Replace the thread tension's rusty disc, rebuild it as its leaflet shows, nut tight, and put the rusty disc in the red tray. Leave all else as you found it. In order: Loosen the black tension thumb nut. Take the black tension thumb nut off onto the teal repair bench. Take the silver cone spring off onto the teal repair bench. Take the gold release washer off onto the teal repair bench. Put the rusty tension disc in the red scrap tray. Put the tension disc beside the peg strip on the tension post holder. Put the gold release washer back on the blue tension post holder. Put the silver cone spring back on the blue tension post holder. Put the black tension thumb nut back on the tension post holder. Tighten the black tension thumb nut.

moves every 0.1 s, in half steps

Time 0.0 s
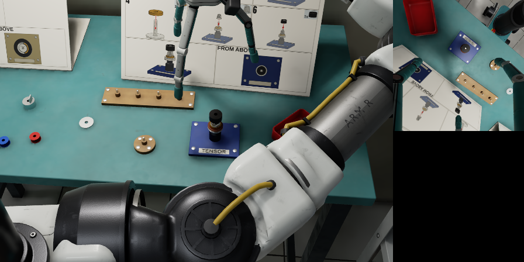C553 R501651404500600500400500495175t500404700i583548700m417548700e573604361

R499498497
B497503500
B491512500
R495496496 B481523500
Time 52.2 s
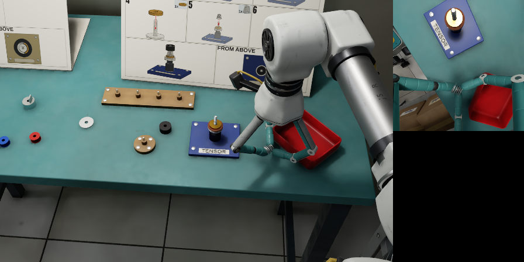C553 R531684373500600499591501542010t500489666i510507667m490505666e559620287

R466480586503592499500e476488584
R475488585503598499500e473492585
R481494586502600501500e470494581
R486500589500600500500
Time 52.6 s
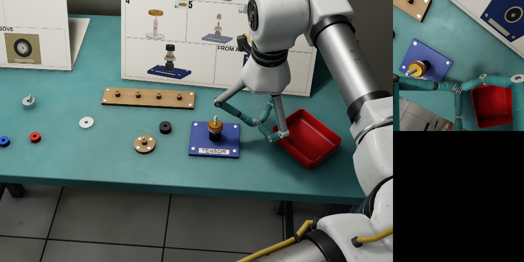C553 R527682388500600499599500488010t500489666i510506667m490505666e554618301

R491506589501594498500
R494518583501584498500
R494530568503566499500
R496542547503544499500
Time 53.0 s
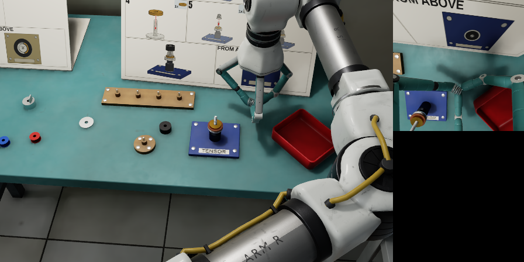C553 R526686401500600499584500445010t500489666i510506667m490505666e548618314

R497544525503524499500
R498540510
R498528504501504498500t500501500i498499499m502499499
Rt500499500i499500500m501500500
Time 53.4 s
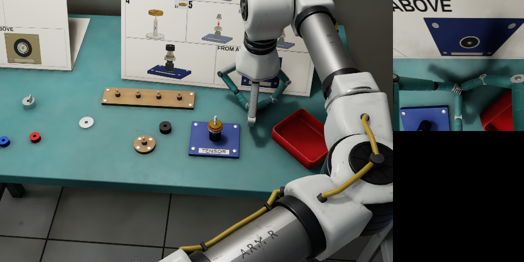C553 R526692404500600500580500439010t500489666i510506667m490505666e547620317

Ri501501500m499500500
Rt500498500i502501500m499501500
Rt500498500m498501500
Rt500497500i502501500m498502500
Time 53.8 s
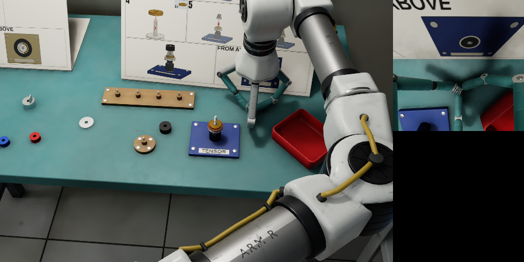C553 R527693404500600500579499439015t500487666i512507667m488506666e547620317

Rt500492500i507504500m493504500
Rt500490501i508504501m492505501
Ri506503500
Rm497502501
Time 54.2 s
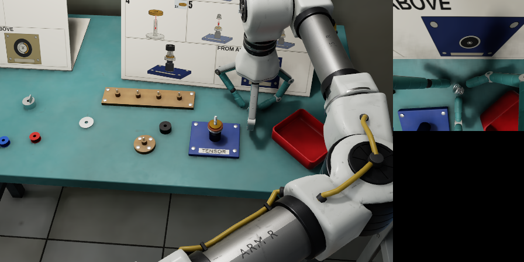C553 R527693404500600500579499439034t500476667i520512667m480511667e547620317

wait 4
R497486496t500494500i505503500m495503500
R497472496
R497454496
R500444496
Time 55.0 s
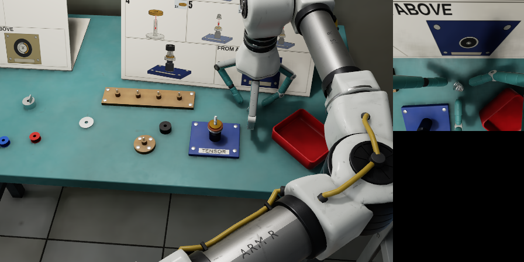C553 R526690404500600500579500439046t500470667i525515667m475514668e547619316

R512452488500498500500
R527470480500496500500
R537494473500494500500
R535512472500492500500
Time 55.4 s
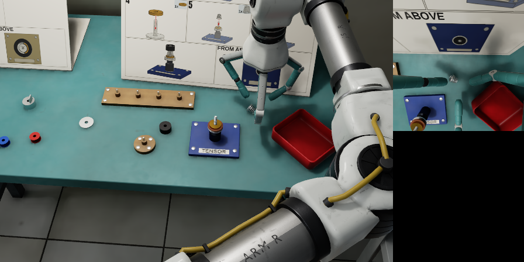C553 R530684401500600500581500441046t500470667i525515667m475515668e548618314

R524520478
R510518487
R503514495
R498512499
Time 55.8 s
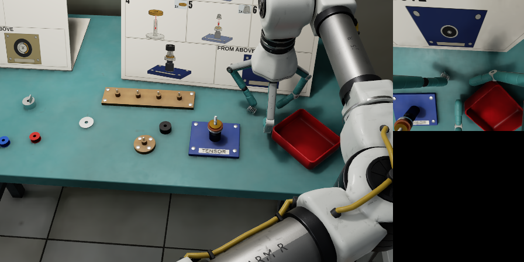C553 R533687399500600500582500443046t500470667i525515667m475515668e550619311

R495508502
R489504504
R484500506
R483498507
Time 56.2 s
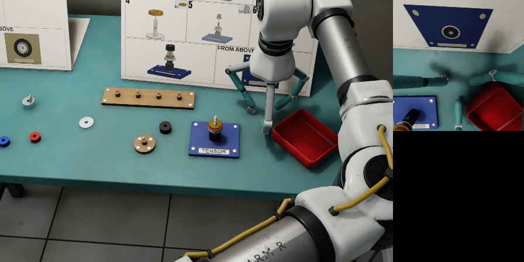C553 R532689400500600500582500443046t500471667i525515667m475515668e550620312

R482496509
R482496509
R482496509
R483496507
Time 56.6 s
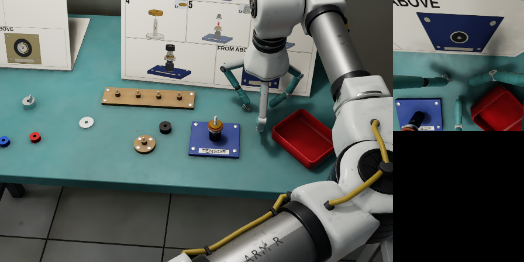C553 R530689402500600500582500443046t500470667i525515667m475515668e548620314

R483498507
R483494507
R482476509
R482458509e490484517
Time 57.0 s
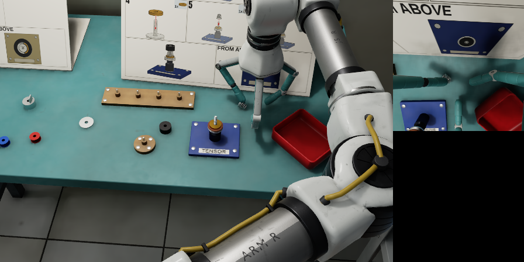C553 R527688403500600500582500443046t500470667i525515667m475515668e547619316

R482458509
R483470507
R483484507
R483490507
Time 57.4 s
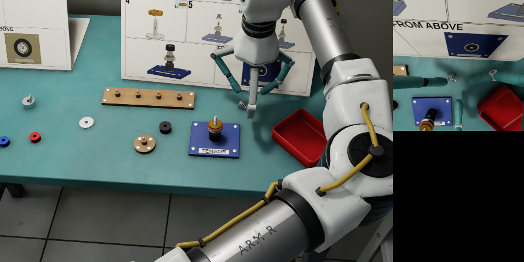C553 R525683405500600500582500443046t500470667i525515667m475515668e546617318

R487492505
hold
hold
hold
R497498496500486500500t500503500i498499500m503498500
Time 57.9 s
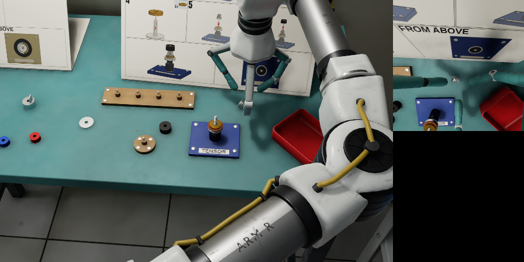C553 R524682406500600500582500443046t500470667i525515667m475515668e545617319

R497500496500470500500t500505500i496498500m504497500
R494502495500440500500t500505500i496498500m504498500
R492504494500414500500t500502499i498498499m503499499
R490506493500392500500t500504498i495497498m505497497
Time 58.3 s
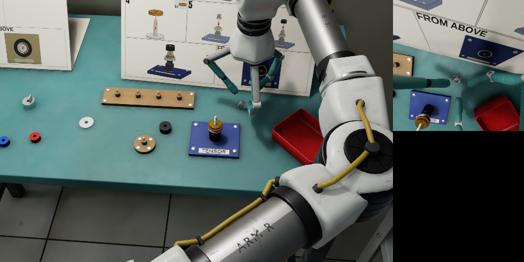C553 R523683406500600500594500467036t500476667i522513667m479512667e545617319

R490508493500382500500t500500501i499499500m500499500
R489510495500378500500t500499501m498501501
R489510495500376500500e499502502
R489508495500378500500i501501501
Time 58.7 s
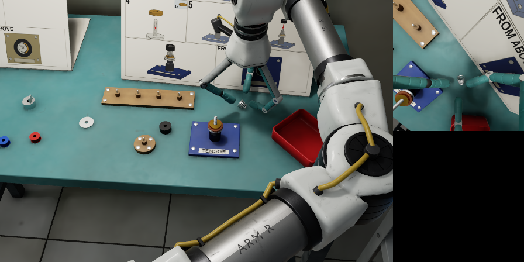C553 R522685405500600500594500534035t500476667i520511667m479512667e545618319

R491506496500384500500
R492504494500406500500
R494502495501432503500
R495506496502462510500
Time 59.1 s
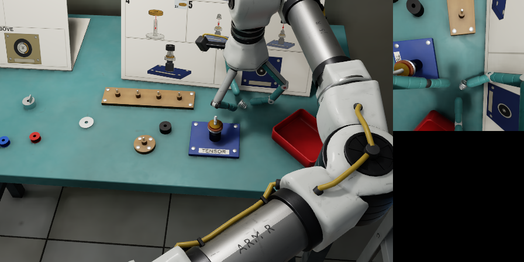C553 R520687405500600500561500580035t500476667i521512668m479512667e546618319

R497510496501482521500
R499516497502494528500
R500518500501500529500
R498518499502500528500
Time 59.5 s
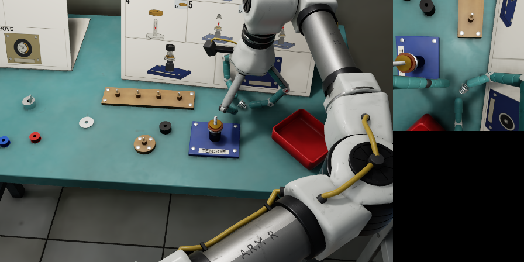C553 R520689405487599500554507584035t500476667i521512668m479512667e547621316

R498514499501502521500
R493510501500500513500
R487502505
R483496507501500503500
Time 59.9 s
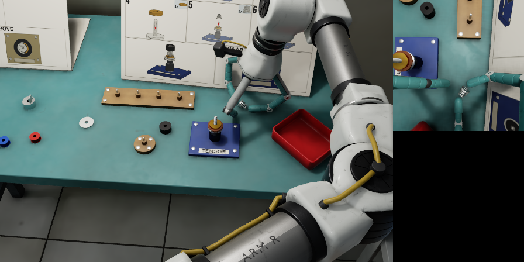C553 R518691405478597501553512584035t500476667i521512668m479512667e547623316

R483490507
R487486505
R487482505
R484482506
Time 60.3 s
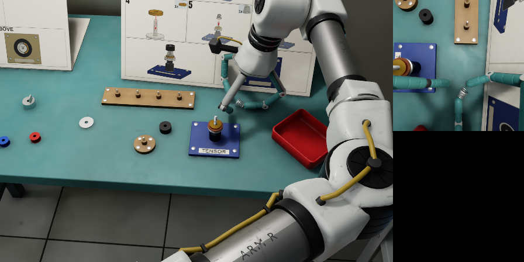C553 R516690406477597501553511584035t500476667i521512668m479512667e547623317

R483484507
R480488508
R480490508
R480492508
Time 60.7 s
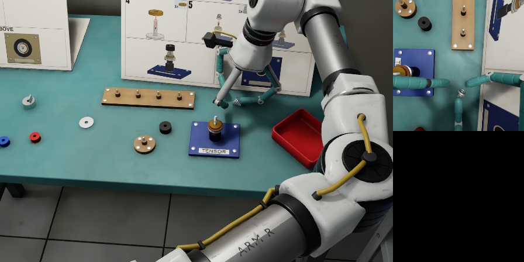C553 R514688408477597501553511584035t500476667i521512668m479512667e545622319

R481490507499500497500
R488478503500500487500
R496466500499500475500
R510464502499500464500
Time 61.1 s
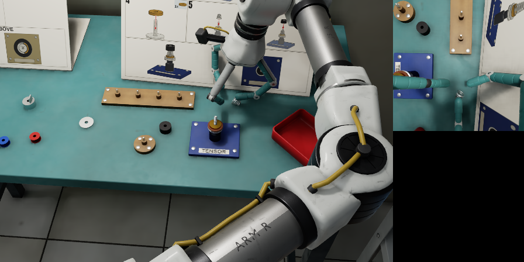C553 R512686409483599501554509584035t500476667i521512668m479512667e544621321

R524472505498500463500
R524484505499500473500
hold
R505494498501500494500
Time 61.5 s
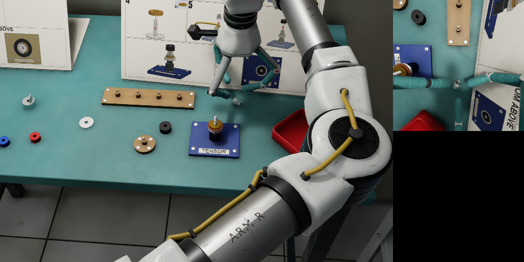C553 R517683410499600500554501584035t500476667i521512668m479512667e542617324

hold
hold
hold
R499496497500512500500i499499500m501500500e497494501
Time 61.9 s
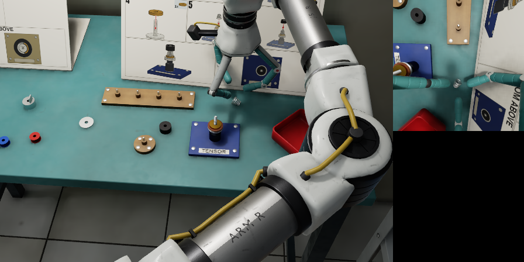C553 R517683410500600500554500584035t500476667i521512668m479512667e542617324

R499496497500530500500t500503498i496498498m504498498
R502494496500558500500t500502500i498499500m502499500
R503494495500584500500t500501500i499499500m501499500
R504496495500604500500t500503499i496498499m503498499
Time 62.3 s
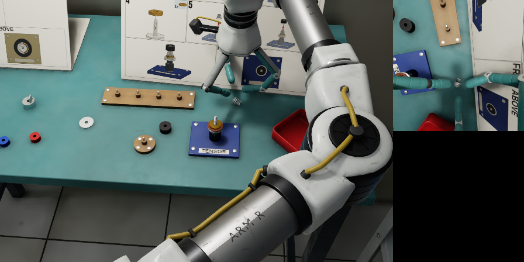C553 R517682410500600500574500567031t500478667i518511667m481511667e542616324

R505498494500616500500t500500501i499499500m500499500
R506500492500620500500t500502499i497498499m503498499
R505504494500620500500t500499501i503501501m498501501
R505510494500612500500
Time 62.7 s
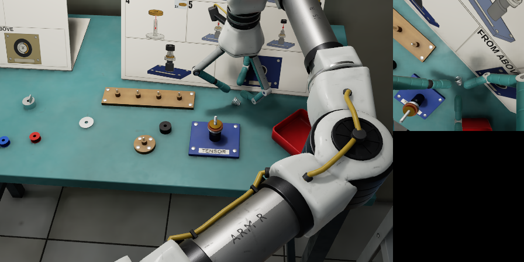C553 R519683409500600500600500507026t500479666i516509666m483509666e542617323

R503516495500600500500
R502524496501574498500
R502530496501548498500e501508503
R499534497e501508498
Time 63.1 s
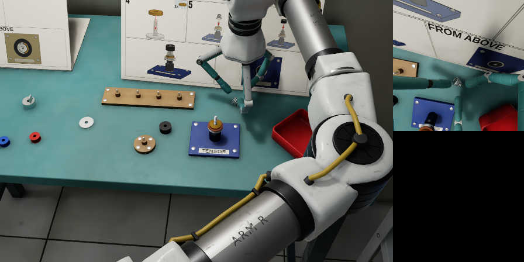C553 R519686409500600500592500460030t500479667i519510667m481510667e543618323

R499532497
R496526498
R497520496t500502500i498499500m502499500
R497512496500500500500t500505500i496498500m504498500
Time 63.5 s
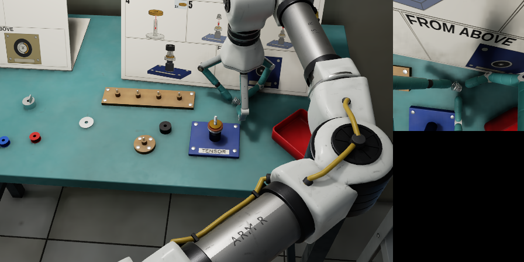C553 R519692409500600500590500457029t500479667i518510667m482510667e543619322

R498504499i496498500
Rt500505500i496498500m504498500
Rt500505500i496498500m504498500
Ri496498501m504498501
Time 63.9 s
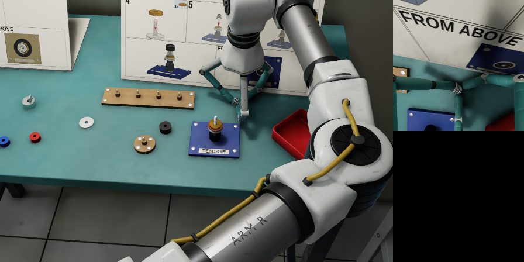C553 R519693409500600500590500456016t500486667i513507667m487507667e543620322

Rt500505501i496498501m504498501
Rt500500501i499500500m504498500
Rt500502498i497499497m502499498
Rt500504496i495497496m504497496
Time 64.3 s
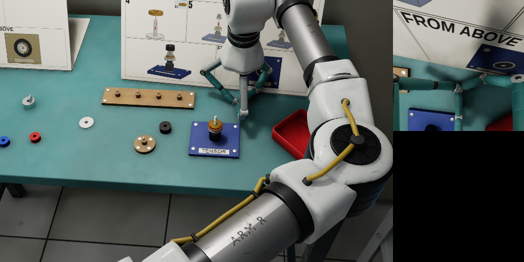C553 R519693409500600500590500456012t500488668i511507668m489506668e543620322

Rt500503497i496497497m503498497
Ri497498499
hold
Rt500503499i496498499
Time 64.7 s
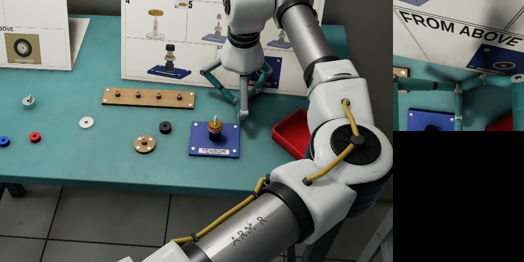C553 R519693409500600500590500456011t500488666i511506667m489506666e543620322

hold
Ri496498498
Rm503498499
R499494497500510500500
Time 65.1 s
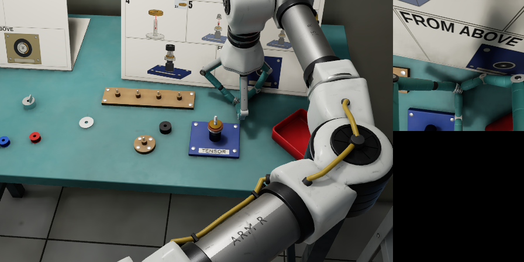C553 R519693409500600500590500457011t500488667i511506667m489506666e543620322

R497488496500526500500
R497482496500550500500
R495478496500576500500
R492480494500596500500
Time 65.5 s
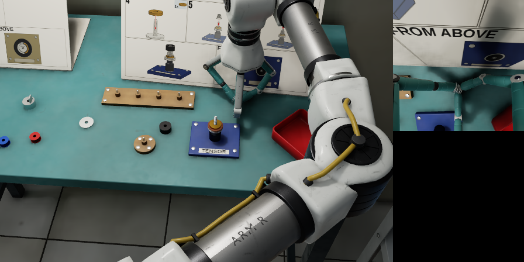C553 R519691409500600500578500437010t500490666i510505667m489506667e543619322

R488484492500606500500
R481488489500606500500i496498498m504499498
R470490484500604500500
R457492469500588500500e507496490
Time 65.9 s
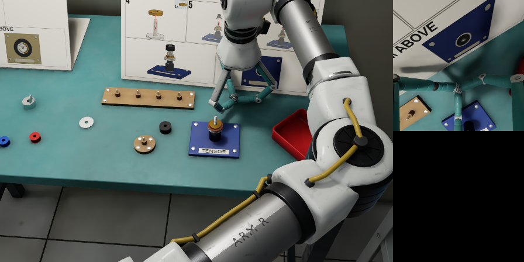C553 R517689408500600500529500404010t500490666i510505667m489506667e543619322

R444494449500564500500
R447496435500540500500
R458498431
R473504441
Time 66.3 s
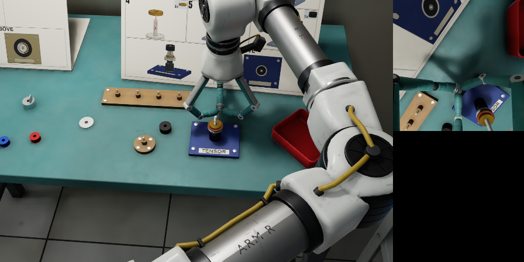C553 R509688399500600501499501400010t500490666i510505667m489506667e546618317

R485510457
R492512474t500501500i498499499m502499499
R497508488t500499500i499500500m501500500
Ri501500500m499501500
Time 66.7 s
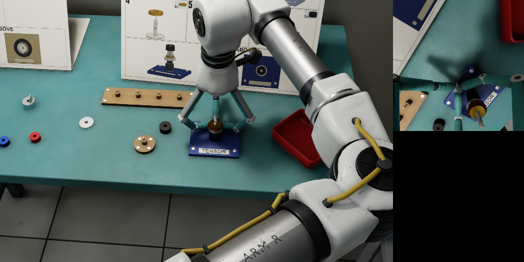C553 R507690394500600500499500400010t500490666i511505667m489506667e548619314

R499498497500502500500t500498500i502501500m498501500
Rt500497500
Rt500497500i502502500m498502500
Rt500490501i507505500m493504500
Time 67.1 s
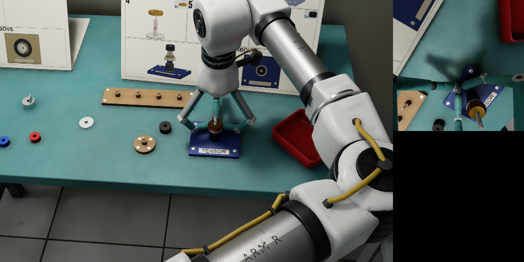C553 R507691394500600500498500400016t500487666i513507667m487507667e548619314

Rt500487501i507505500m493504500
Rt500490501m495503500
Rt500498501
Rt500502501
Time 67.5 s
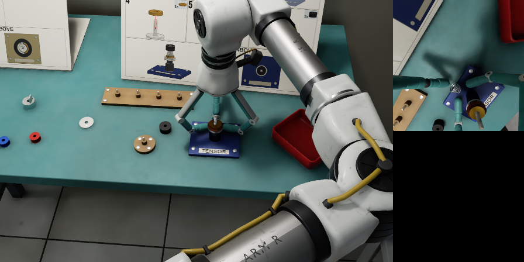C553 R507691394500600500498500400035t500475667i520511667m480511667e548619314

hold
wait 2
R499486497500504500500t500495500i505503500m495503500
R497478496500510500500t500494500i506503500
R498470495500510500500
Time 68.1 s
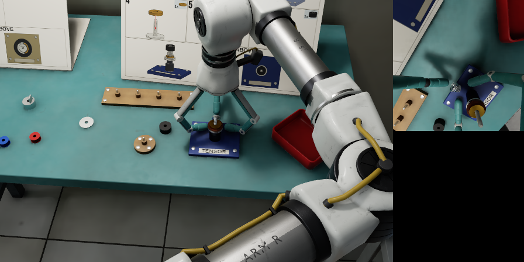C553 R507689393500600500496500400043t500472668i524514667m476514667e548619314

R496470489
R495476478
R494486466
R494494462
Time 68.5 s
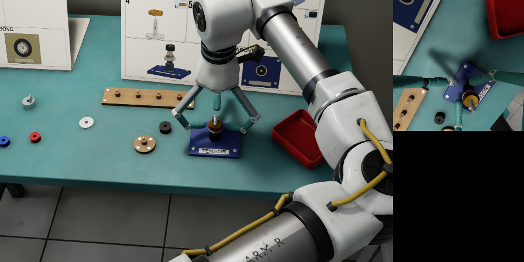C553 R507686391500600500493500400046t500471668i526515667m475514667e549618312

R494500466
R495504478
R497508488
R498506499
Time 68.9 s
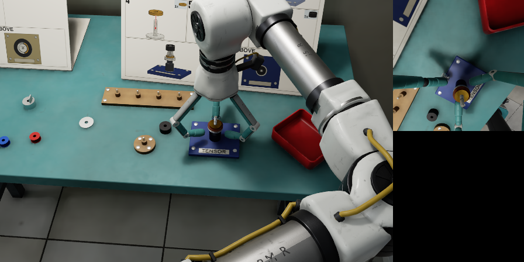C553 R507686387500600500493500400046t500471668i526515667m475514667e551618309

R498504508
R500498513
R499498515
R499498515
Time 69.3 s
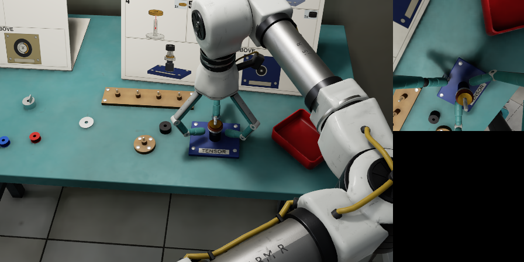C553 R507687389500600500493500400045t500471667i526515667m475514667e550619311

R499496515
R499484515
R499470511
R498458504
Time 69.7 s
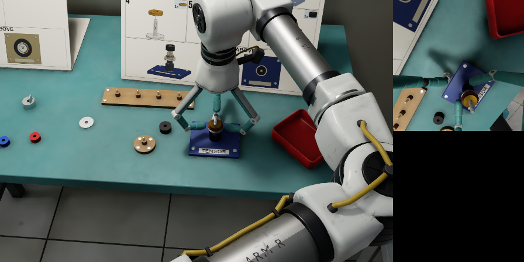C553 R507686391500600500493500400046t500471668i526515667m475514667e549618313

R496458494
R496468471
R495482455t500503500i498499500m502499500
R496494458t500502499i498499499m502499499
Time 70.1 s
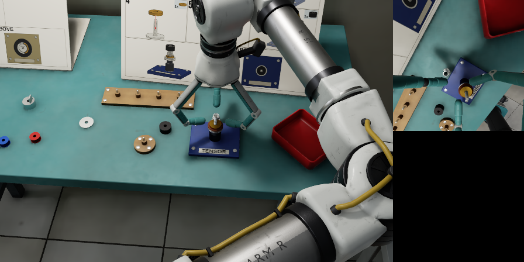C553 R507680388500600500493500400045t500472668i525514667m475514667e550617311

R497500474t500504498i495497498m505497498
Rt500501500i500500501m500500501
Rt500502500i498499500m502499500
Rt500500501i500500501m500500501
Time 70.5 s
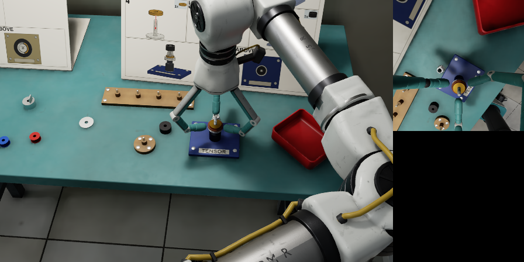C553 R507681386500600500493500400038t500475667i522513667m478512667e551617309

R499498497
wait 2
Rt500505500i496498500m504498500
R497498496
Rt500504500i496498500
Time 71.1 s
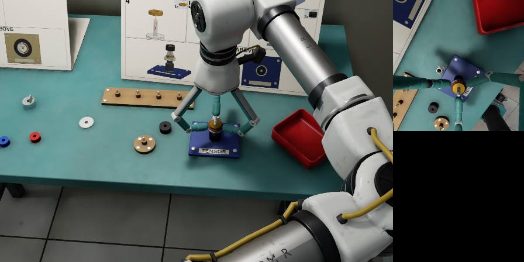C553 R507681385500600500493500400031t500479667i519511667m481511667e551617309

Rt500502499i497498499m503498499
Rt500501500i499499500m501499500
Rt500502499i498499499m502498499
Rt500501501i499499501m501499501
Rt500504501i496498501m504498501
Rt500504501i496498501m504498501
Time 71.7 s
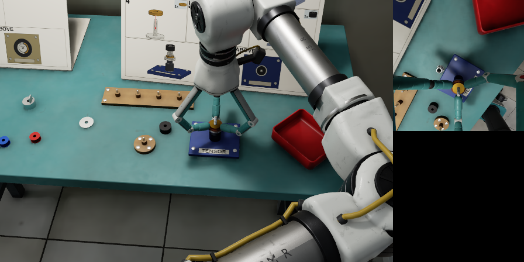C553 R507681385500600500493500400022t500482668i515509668m485508668e551618309

Rt500505500i495498500m505498500
Rt500501499i498499499m502499499
Rt500503498i496498497m504498497
Rt500503498i495497497m505497497
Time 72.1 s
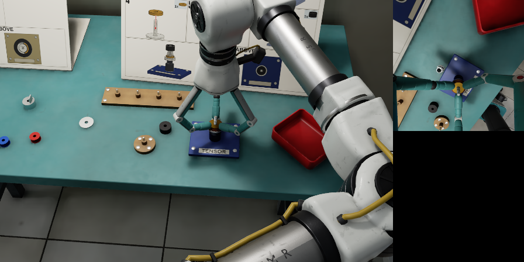C553 R507681385500600500493500400016t500486667i513508668m487507667e551617309

Rt500503498i495497497
Rt500503498i494497497m506497497
Rt500504498i493496496m507497496
Rm507496496
Ri492496496
